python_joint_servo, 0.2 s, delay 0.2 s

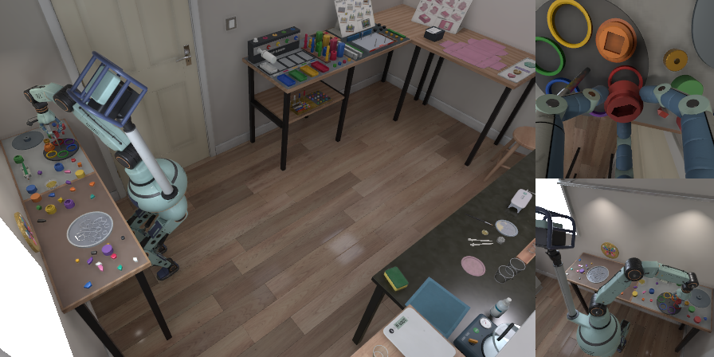R joints 66 29 79 12 69 34, 231 -504 85, 1 2 -100, -26 -97 -2, 39, tips 0 -28 146, 24 13 146, -24 13 146. Torso joints 152. Base. Camera 248 1534 1411, -42 -56 -71, -80 60 1
arm.servo_j([1.157, 0.512, 1.373, 0.215, 1.201, 0.601])
arm.gripper.move(0.039)
arm.move_thumb(0.000, -0.028, 0.146)
arm.move_index(0.024, 0.013, 0.146)
arm.move_middle(-0.024, 0.013, 0.146)
torso.move(0.152)
base.move(0.000, 0.000, 0.000)

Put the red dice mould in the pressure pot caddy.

arm.servo_j([1.154, 0.512, 1.378, 0.208, 1.191, 0.919])
arm.gripper.move(0.024)
arm.move_thumb(0.000, -0.022, 0.144)
arm.move_index(0.019, 0.009, 0.144)
arm.move_middle(-0.020, 0.009, 0.144)
